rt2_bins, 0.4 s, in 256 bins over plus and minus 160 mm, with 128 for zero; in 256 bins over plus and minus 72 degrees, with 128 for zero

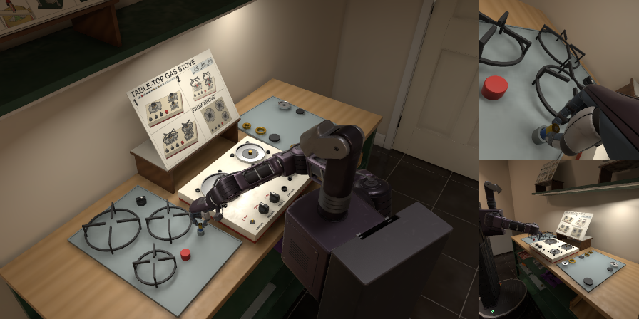R 462 133 857, 0 1 -100, 76 65 1, 3, tips 13 28 104, 14 49 105, 5 37 57, -8 34 51, -18 33 46. Base. Camera -372 504 1873, 65 -41 -64, -53 -85 0

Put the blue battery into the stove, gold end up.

0 128 127 137 128 128 128 255 128 128 128 128 128 128 128 128 127 128 128 126 128 128 127 128 128 128
